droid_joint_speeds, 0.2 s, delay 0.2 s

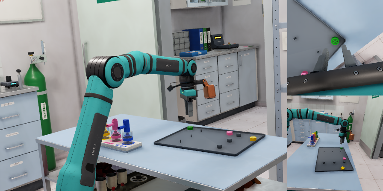R joints -2 23 78 0 79 39, 882 24 86, 0 0 -100, 61 79 0, 33. Camera -708 -1081 530, 74 65 -17, 65 -76 -8

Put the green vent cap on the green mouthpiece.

[0.00, 0.00, 0.00, 0.01, 0.00, 1.21, 0.70]
